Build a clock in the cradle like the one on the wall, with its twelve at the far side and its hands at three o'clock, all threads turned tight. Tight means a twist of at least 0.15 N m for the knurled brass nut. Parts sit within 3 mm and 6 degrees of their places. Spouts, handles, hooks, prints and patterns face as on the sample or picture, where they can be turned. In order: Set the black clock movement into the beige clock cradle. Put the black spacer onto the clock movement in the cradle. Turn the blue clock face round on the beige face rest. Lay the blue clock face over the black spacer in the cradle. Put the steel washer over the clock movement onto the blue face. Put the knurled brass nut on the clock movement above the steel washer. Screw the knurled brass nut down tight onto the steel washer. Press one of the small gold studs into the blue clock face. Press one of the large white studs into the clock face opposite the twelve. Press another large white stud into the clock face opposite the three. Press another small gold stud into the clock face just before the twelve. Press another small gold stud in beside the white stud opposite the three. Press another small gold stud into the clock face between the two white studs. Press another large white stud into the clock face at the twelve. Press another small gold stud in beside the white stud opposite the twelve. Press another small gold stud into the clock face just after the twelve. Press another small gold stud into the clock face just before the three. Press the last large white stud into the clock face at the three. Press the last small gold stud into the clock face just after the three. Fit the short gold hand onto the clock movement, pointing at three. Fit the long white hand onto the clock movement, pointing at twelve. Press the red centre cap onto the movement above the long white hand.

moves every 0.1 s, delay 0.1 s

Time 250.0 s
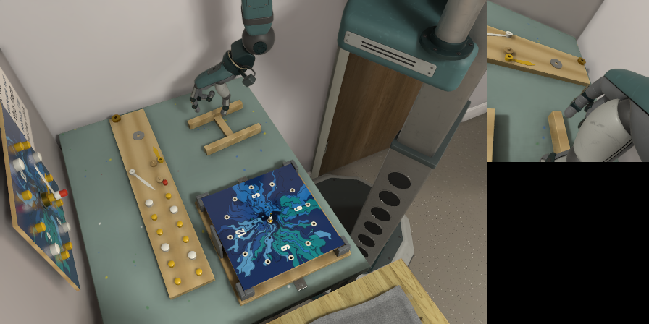C553 R477693435497599485401498512036t515512624i515581626m507544574e511555444

hold
R500500500500500500500
hold
Rt500497500i500504500
Rt500490501i500511501
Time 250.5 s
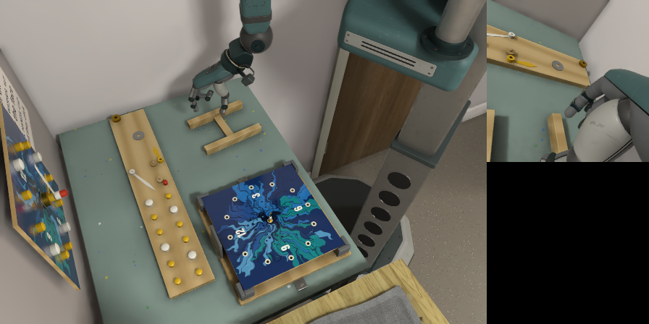C553 R476693435497599486401499510036t515512624i515582626m507544574e512553443

Rt500484500i500519499
Rt500482499i500519498
hold
Rt500491498
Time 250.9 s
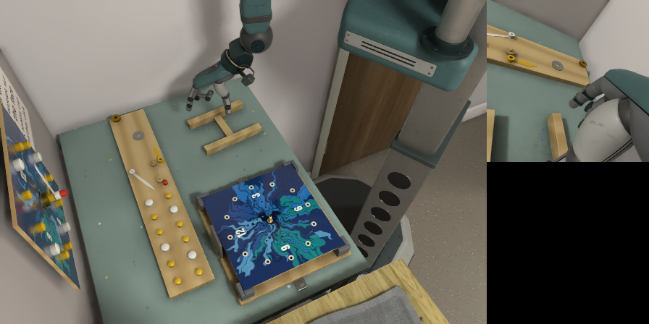C553 R476693435497599486401499510064t515494624i515603625m507544574e511553443

hold
hold
Rt500499500
R497499500t500513502i500487502
R489495498501499500500t500517500i500484500
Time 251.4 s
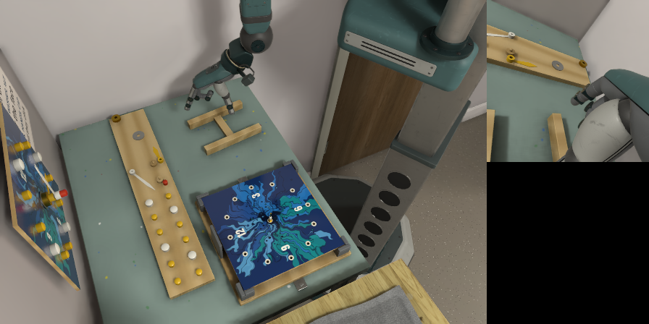C553 R476693435497599486401499510072t515488623i515605624m507544574e511553443

R479492496501498500500i500486497
R472494495502497500500t500509493i500488487
R468497494502497499500t501510487i501488484
R467501494502497499500t501510485i501490487
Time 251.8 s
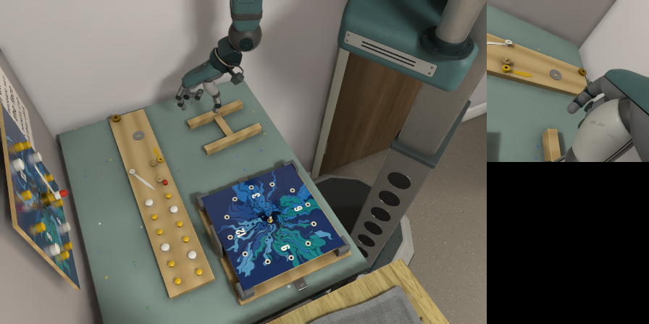C553 R468690433498599487400498508044t515506622i515585620m507544574e512552443

R466504494502497500500t501510489i501497494
R467506494501497500500t500505494i500498498
R467507494501498500500i500498500
R468510494501498500500i500497500
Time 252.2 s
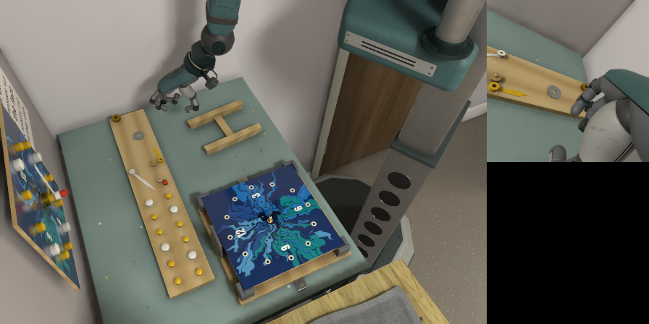C553 R454692430499599490400500503027t516518607i516576608m507544574e511556442

R469511495502497500500t500502499i501495499m500500499
R469513495502497501500t500501500i500500499m500500501
R470514495501498501500i500501500
R472517495501498500500
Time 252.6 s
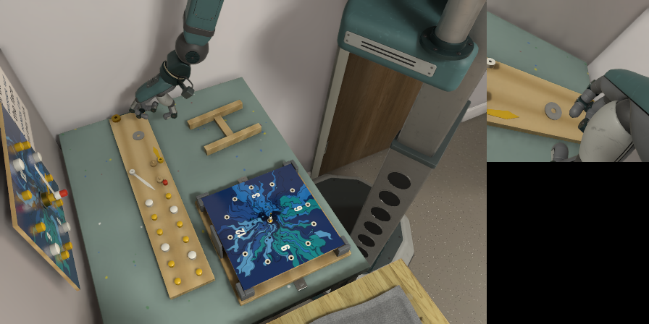C553 R440697428500600492400500499023t516519606i517572607m507544573e508566440

R474519496501498500500
R480519497501498501500
R487515498
R494508499
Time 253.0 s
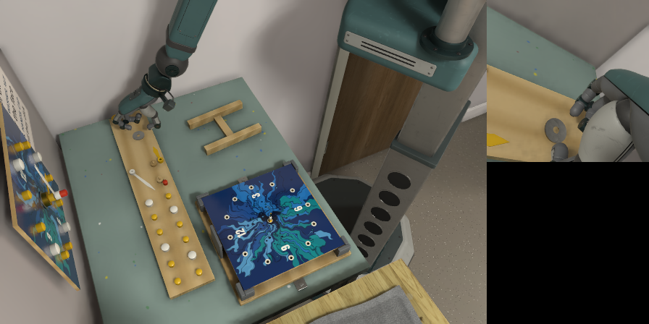C553 R429705426501600494400500496024t516519606i517574607m507544575e505579440

R498502500500500500500
hold
hold
R501503500
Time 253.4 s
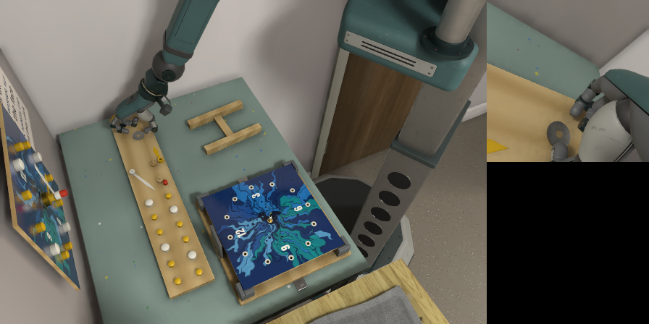C553 R428707425501600494400500496024t516519606i517574607m507544575e505582440

R501507500
R501508500
R500507500
R500505500
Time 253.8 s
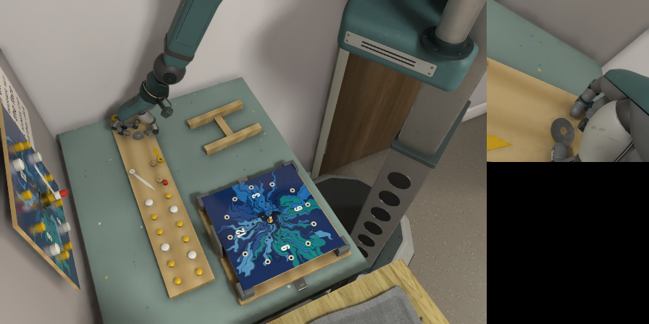C553 R428709425500600494400500496024t516519606i517574607m507544575e505584440

hold
Rt501504500i501496500
hold
Ri500496500
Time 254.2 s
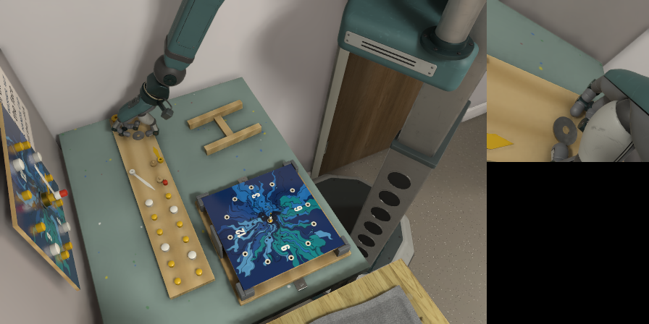C553 R428710425500600494400500496024t516520606i517573607m507544575e505585439

Ri500496500
Rt500503501i500496501
Rt500503501i500496501
Rt500504500i500496500
